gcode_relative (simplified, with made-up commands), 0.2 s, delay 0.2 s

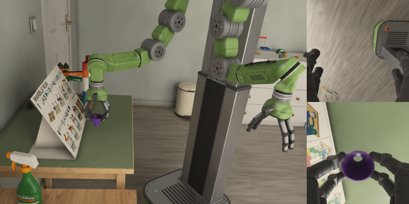R 525 -158 90, 0 0 -100, -85 52 0, 38, tips 19 -27 145, 18 27 145, -18 27 146, -18 -27 146. L 122 447 211, 0 0 -100, 0 -100 0, 126, tips 18 74 147, 18 -74 147, -18 -74 147, -18 74 147. Base. Camera 979 875 688, -55 -73 -41, -82 56 9

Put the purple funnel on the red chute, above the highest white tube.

T1 G91 G1 X-16.9 Y-37.6 Z31.4 A0.0 B0.0 C0.0 S23.0
T2 G91 G1 X0.0 Y-0.3 Z0.1
